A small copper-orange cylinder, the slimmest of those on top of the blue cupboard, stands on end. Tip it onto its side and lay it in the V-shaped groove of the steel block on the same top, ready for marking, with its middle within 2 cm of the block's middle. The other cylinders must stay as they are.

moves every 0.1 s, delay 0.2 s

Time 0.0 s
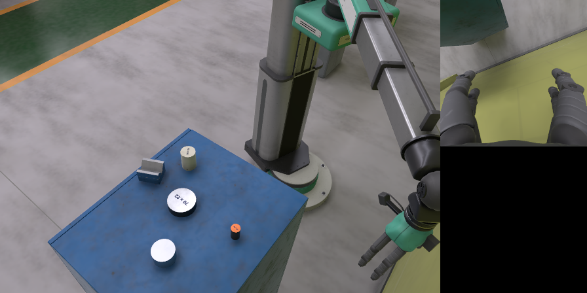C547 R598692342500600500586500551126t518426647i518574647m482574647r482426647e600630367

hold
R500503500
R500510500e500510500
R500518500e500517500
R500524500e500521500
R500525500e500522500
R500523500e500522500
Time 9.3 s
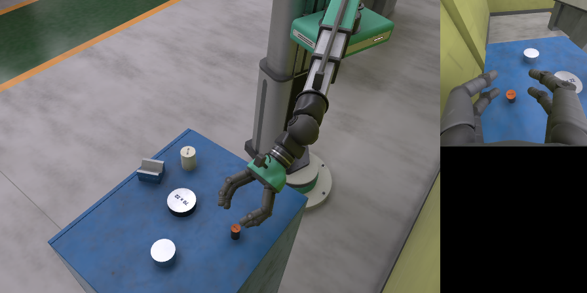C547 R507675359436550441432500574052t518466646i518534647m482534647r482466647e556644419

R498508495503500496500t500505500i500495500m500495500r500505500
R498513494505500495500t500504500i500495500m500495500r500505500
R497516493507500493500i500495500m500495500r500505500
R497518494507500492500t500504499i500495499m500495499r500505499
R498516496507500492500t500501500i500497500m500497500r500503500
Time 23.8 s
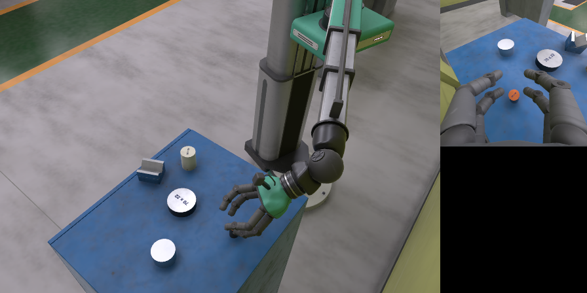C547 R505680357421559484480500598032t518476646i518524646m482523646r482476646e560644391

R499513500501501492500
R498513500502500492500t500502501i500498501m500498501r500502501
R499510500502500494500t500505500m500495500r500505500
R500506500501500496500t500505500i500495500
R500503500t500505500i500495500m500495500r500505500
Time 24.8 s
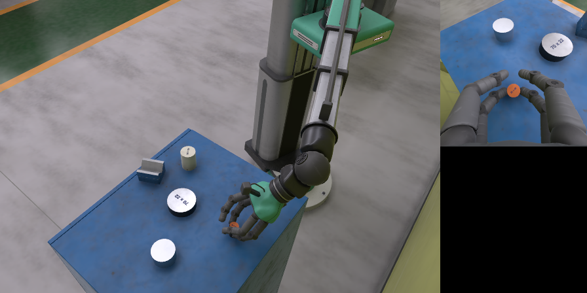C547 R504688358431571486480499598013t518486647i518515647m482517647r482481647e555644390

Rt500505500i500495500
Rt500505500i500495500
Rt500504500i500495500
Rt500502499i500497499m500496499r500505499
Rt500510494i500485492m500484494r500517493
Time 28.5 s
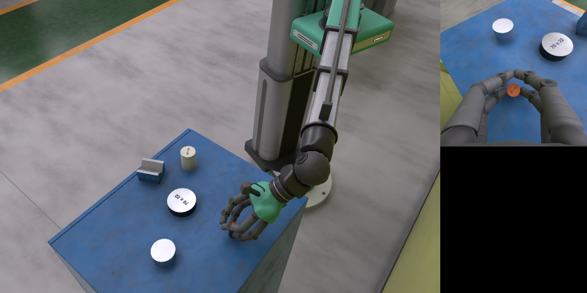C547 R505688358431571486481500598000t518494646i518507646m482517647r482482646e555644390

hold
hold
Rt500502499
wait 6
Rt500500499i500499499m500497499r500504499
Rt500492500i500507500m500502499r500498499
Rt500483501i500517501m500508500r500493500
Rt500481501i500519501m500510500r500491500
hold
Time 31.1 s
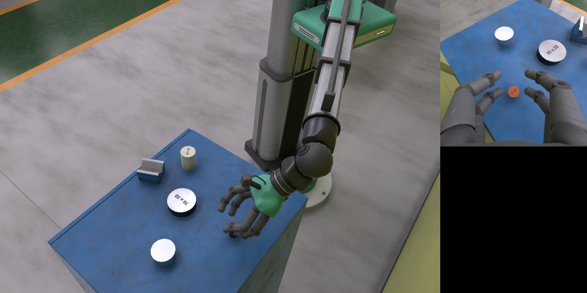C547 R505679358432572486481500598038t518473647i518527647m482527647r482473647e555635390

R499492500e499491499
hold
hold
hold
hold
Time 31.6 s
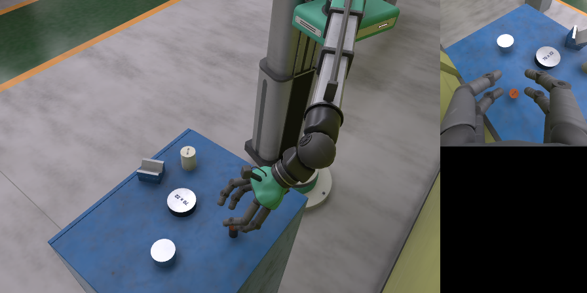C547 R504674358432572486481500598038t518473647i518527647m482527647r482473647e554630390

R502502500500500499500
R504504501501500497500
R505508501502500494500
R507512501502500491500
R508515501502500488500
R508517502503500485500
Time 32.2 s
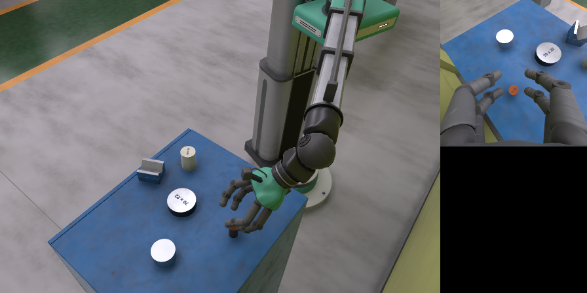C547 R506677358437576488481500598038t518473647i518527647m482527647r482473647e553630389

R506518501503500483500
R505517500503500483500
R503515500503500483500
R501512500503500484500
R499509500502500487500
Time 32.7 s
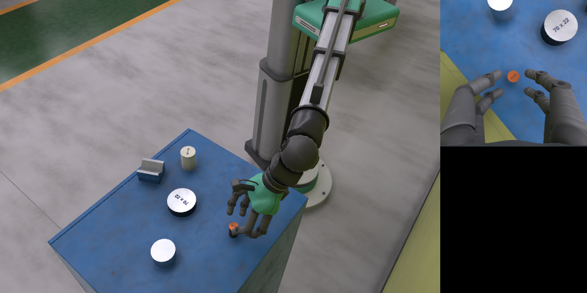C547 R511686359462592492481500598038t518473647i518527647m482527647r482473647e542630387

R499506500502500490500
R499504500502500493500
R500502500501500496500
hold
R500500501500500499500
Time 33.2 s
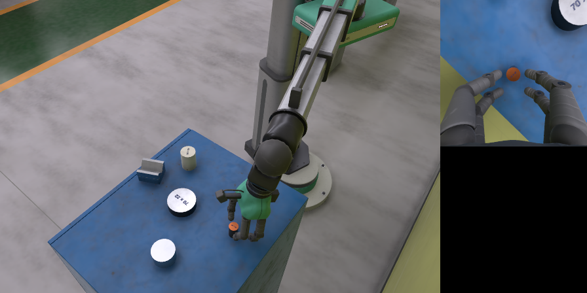C547 R511690359481598496481500598038t518473647i518527647m482527647r482473647e533630384

hold
hold
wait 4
R499501499501500497500t500504500i500495500m500496500r500504500
R499502499501500494500t500505500m500495500r500505500
Rt500505500i500495500m500495500r500505500
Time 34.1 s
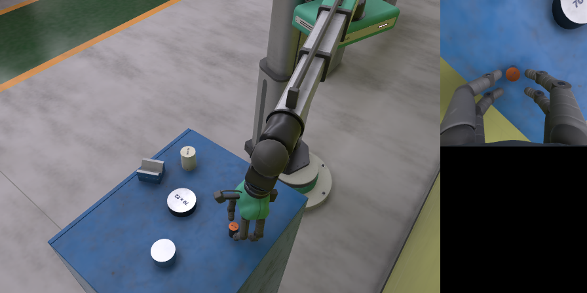C547 R511690359482598496481500598038t518473647i518527647m482527647r482473647e531630384

Rt500505500i500494500m500495500r500505500
R500500500t500505500i500495500m500495500r500505500
Rt500505500i500494500m500495500r500505500
Rt500505500i500494500m500495500r500505500
Rt500501500i500499500m500495500r500505500
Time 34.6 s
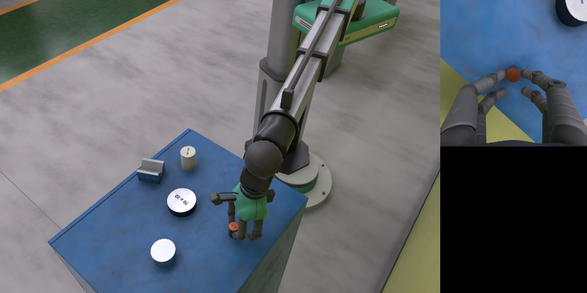C547 R511691359487599497481500598021t518481647i518519647m482520647r482481647e529630383

Rm500495500r500505500
Rt500500499m500495500r500505500
Rm500495500r500505500
Rm500495500r500505500
Rm500495500r500505500
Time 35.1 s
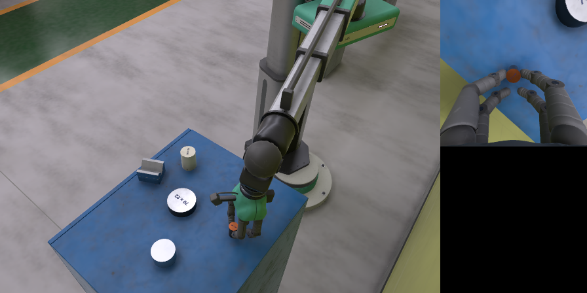C547 R511691359487599497481500598020t518482647i518518647m482513647r482488647e529630383

Rm500495500r500505500
Ri500498499m500497500r500503500
Rt500510496i500483493m500486493r500514493
Rt500521491i500469485m500473483r500527483
Rt500528486i500461477m500465474r500535474
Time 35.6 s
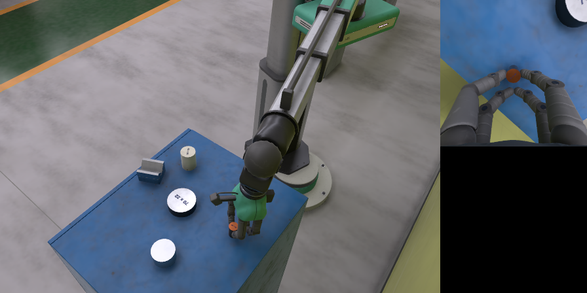C547 R511691359487599497481500598020t518482646i518518647m482507647r482493647e529630383

Ri500463478
Ri500463478
Rt500527486m500466476
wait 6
R501498501
R501492501e500492500
R500486500e500486499
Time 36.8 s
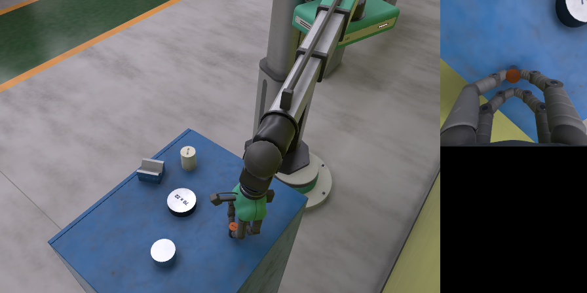C547 R511691359487599497481500598015t518484646i518515646m482505645r482495645e529630383

R500485500e499485499
R500490500e499491499
hold
hold
R500500500500499501500
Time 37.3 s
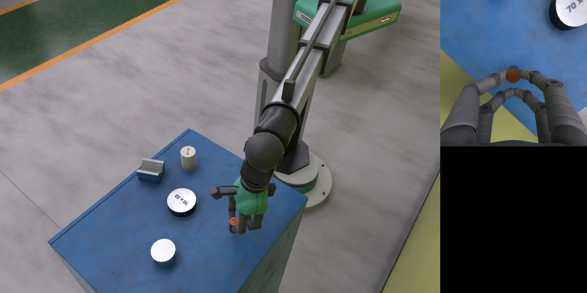C547 R511685359487599497481500598015t518484646i518515646m482505645r482495645e529624383

R500499501500498503500
R500498501499499506500
R499497502498500508500
R495495506498501511500
R489492510498503513500
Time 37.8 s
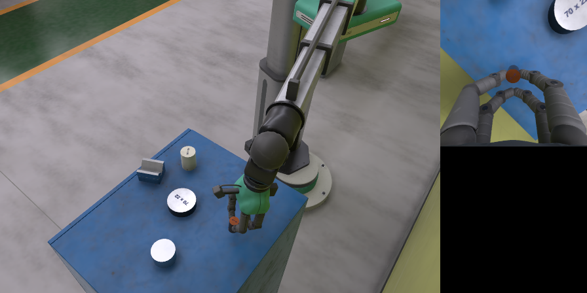C547 R510684359479598496479500598015t518484646i518515646m482505645r482495645e533624385

R478491518498505514500
R468491525498506513500
R463492529498507510500
R461493529499508507500
R461495529500509505500
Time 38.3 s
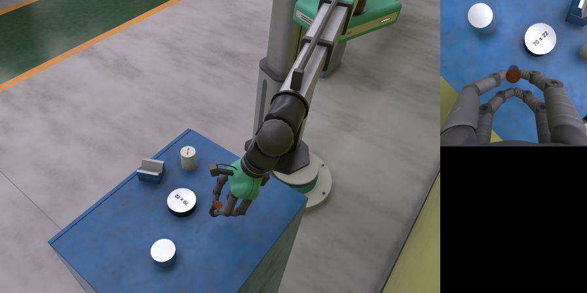C547 R496680370457590495488500599015t518484646i518515646m482505645r482495645e533624396

R460496530500509504500
R461497530500508503500
R461497530500508502500
R460498529500508502500
R461498529501508501500
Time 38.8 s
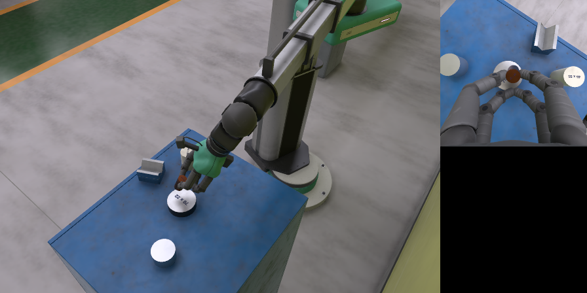C547 R474678386451587502505500600015t518484646i518515646m482505645r482495645e517624407

R463499528501508501500
R466499525500507500500
R471500521500506500500
R478501516500505500500
R486501510500503499500
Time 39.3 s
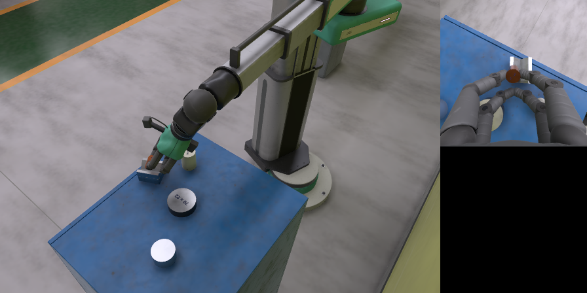C547 R454678401451587509518500598015t518484646i518515646m482505645r482495645e499624415

R492500506
R497500503
hold
R500500500
hold
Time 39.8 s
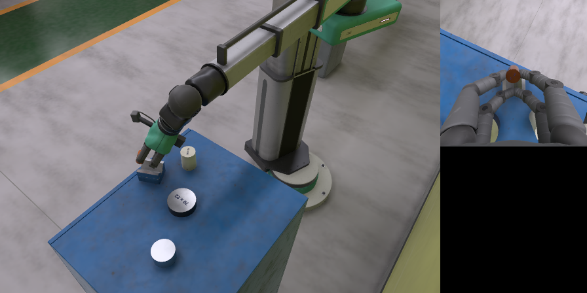C547 R450678404453587511521499598015t518484646i518515646m482505645r482495645e494624417

hold
R499501500499501499500
R499502500499501498500
R498503501499501496500
R498505501498500494500
R497507501498500492500
R498507501498500491500
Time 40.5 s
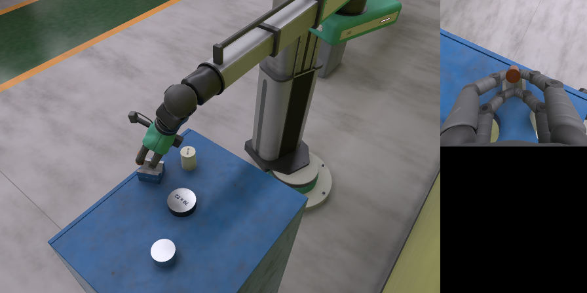C547 R449680404458590509522500598015t518484646i518515646m482505645r482495645e491624418

R500506500498500492500t500527485i500463479
R502504500499500494500
R503503499499500496500
R505502499
R506501499500500499500
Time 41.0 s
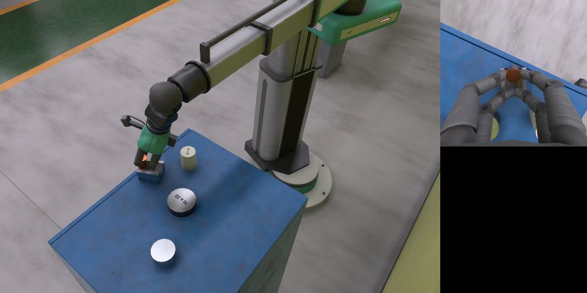C547 R449683404471595507522500598015t518485646i518516646m482505645r482495645e484624419

R507501498500500498500
R506501499499500497500
R506501499499500497500
R506502499500500497500
R505502499500500497500
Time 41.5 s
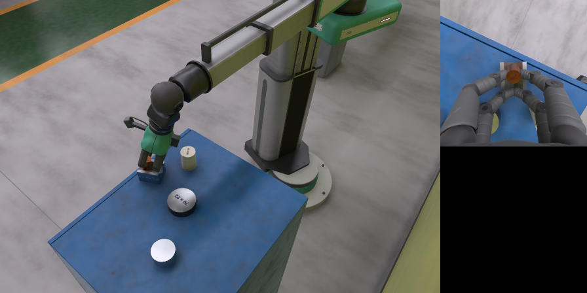C547 R453683403474596506522500598015t519485645i518516646m482505645r482495645e485624419

R502502499
hold
hold
hold
hold
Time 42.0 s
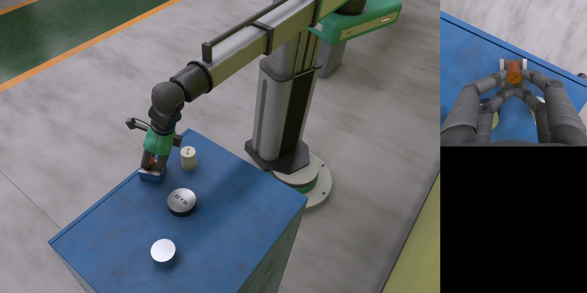C547 R454683403475597506522500598015t519485645i518516646m482505645r482495645e486624419

hold
hold
hold
hold
hold
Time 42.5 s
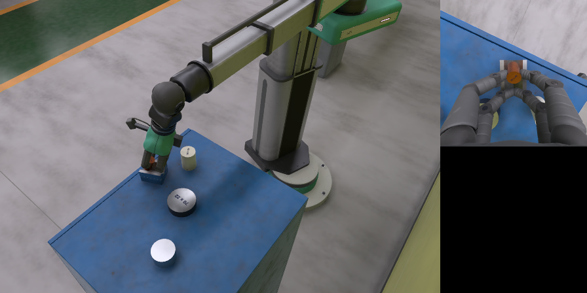C547 R454683403475597506522500598015t519485645i518516646m482505645r482495645e486624419

hold
hold
hold
hold
hold
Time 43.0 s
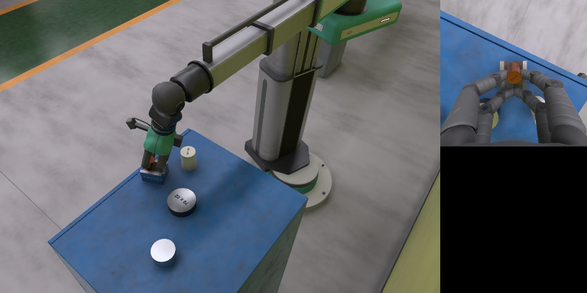C547 R455683403475597506522500598015t518485645i518516646m482505645r482495645e486624419

hold
hold
hold
hold
Rt500523489i500465481m500469479r500531479
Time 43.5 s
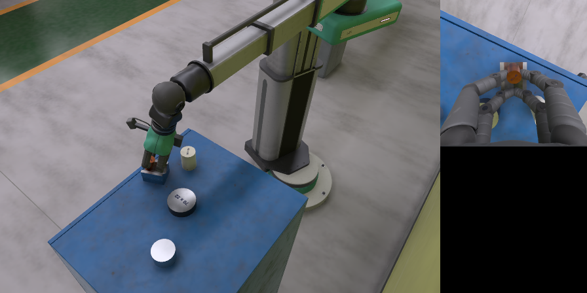C547 R455683403475597506522500598015t518485645i518516646m482505645r482495645e486624419

Rt500517493i500472488m500476486r500524486
Rt500514495i500477491m500481490r500519490
Rt500511496i500481493m500484492r500516492
Rt500509496i500483494m500487493r500513493
Rt500508497i500486495m500489495r500511495
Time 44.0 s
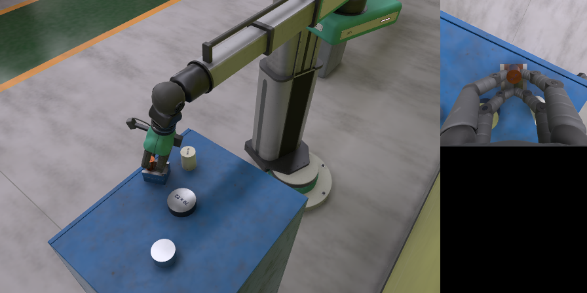C547 R454684403476597506522500598016t518485645i518517647m482505645r482495645e486624419

Rt500507497i500487495m500490495r500510495
Rt500507498i500488496m500491496r500509496
Rt500506498i500489496m500492496r500508496
hold
Ri500490497m500492497r500508497
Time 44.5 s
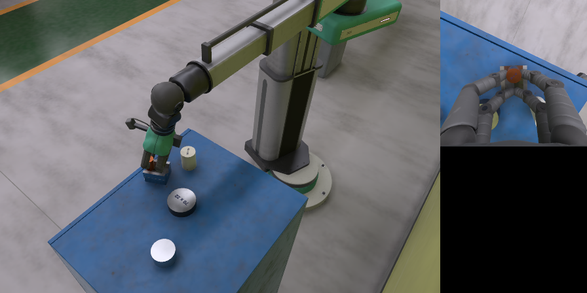C547 R454684403476597506522500598017t518484646i518517647m482506646r482494646e485624419

Rt500506498m500493497r500507497
Rt500505498i500491497m500494497r500506497
R502500499t500504499i500492498m500495498r500505498
R503500499i500493498
R505501499t500503499m500496498r500504498
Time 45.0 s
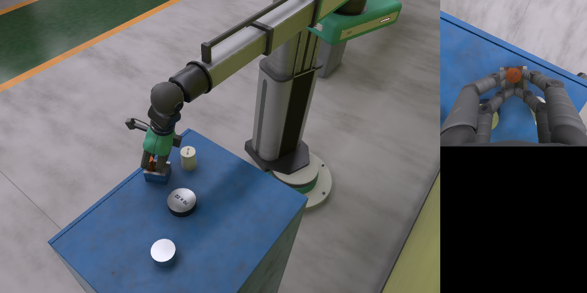C547 R454684403476597506522500598017t518484646i518517647m482506646r482494646e486624419

R506501499499500499500i500494498
R507501499499499498500
R507501499499499497500m500497499r500503499
R506502499499499496500
R505503499499499494500
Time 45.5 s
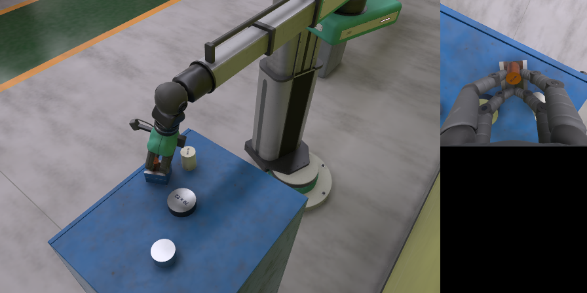C547 R458684403478598504521500598018t518483646i518517647m482507646r482494646e487624419

R504503499499500494500t500503499
R502502499499500494500i500495499
R501501500499500496500
R501501500499500497500
R501501500
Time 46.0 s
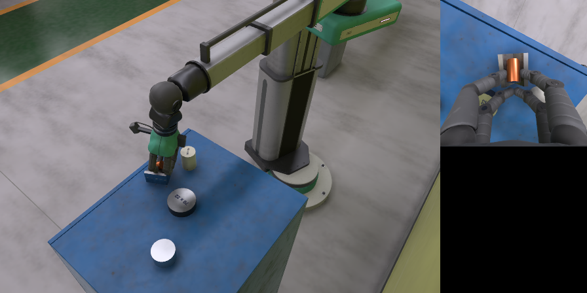C547 R460685402488599502521500598018t518483646i518517647m482507646r482494646e484624420

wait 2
Rt500502499i500498499m500498499r500502499
Rt500501500i500500501m500499500r500501500
Rt500498500i500502500m500502500r500498500
Rt500497500i500503500m500503500r500497500
Rt500495500i500505500m500504500r500496500
Rt500490501i500510500m500512500r500488500
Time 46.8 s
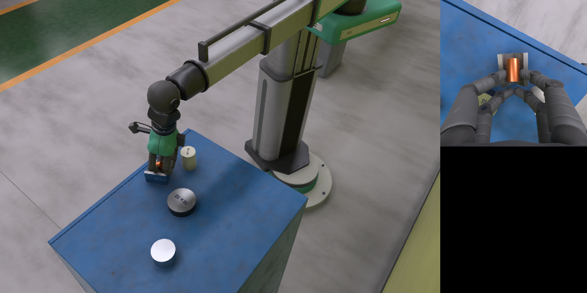C547 R460685402489599502521501598019t519482645i518517647m482508646r482492646e483624420

Rt500488501i500512500m500515500r500485500
Rt500488501i500512500r500487500
Rt500496501i500511502
Rt500504501i500510502
Rt500506500i500509502
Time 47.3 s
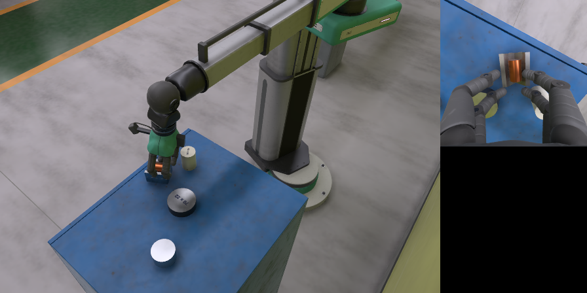C547 R460686402489599502521500598039t519469646i518524645m482523646r482477646e483624420

Rt500505500
Ri500508502
hold
R500500501500498501500
R501499501501495503500i500508503
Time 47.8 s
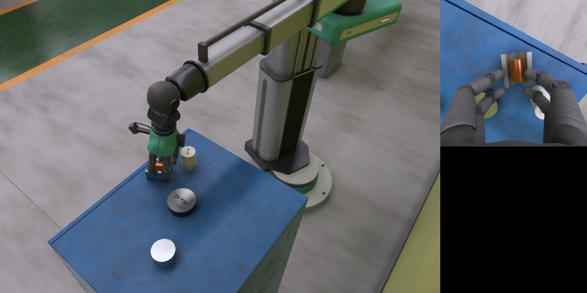C547 R460685402489599502521500598035t519475647i518526646m482524646r482475646e483624420

R501499501502495506500
R501497501502498508500i500506502
R502495501502499511500t500491500i500514501m500509501r500491501
R503492500502500514500t500483500i500516499m500518501r500482501
R505490499502500516500t500476500i500518498m500525500r500476500
